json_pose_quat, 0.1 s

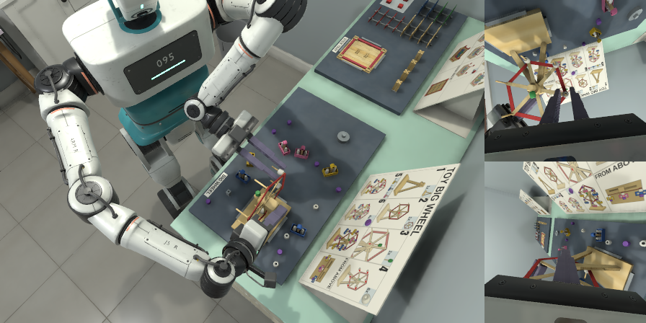R 571 28 186, -21 84 -50, 12 -48 -87, 0. L 489 82 226, 86 29 -42, -24 95 17, 23. Base. Camera 744 -178 972, -39 24 -89, 60 80 -5
{"right": {"position": [0.571, 0.028, 0.186], "rotation": [0.497, -0.859, -0.107, 0.063], "gripper": 0.000}, "left": {"position": [0.489, 0.082, 0.226], "rotation": [0.522, -0.058, 0.840, 0.140], "gripper": 0.023}, "base": [0.000, 0.000, 0.000]}

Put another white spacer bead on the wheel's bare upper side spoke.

{}
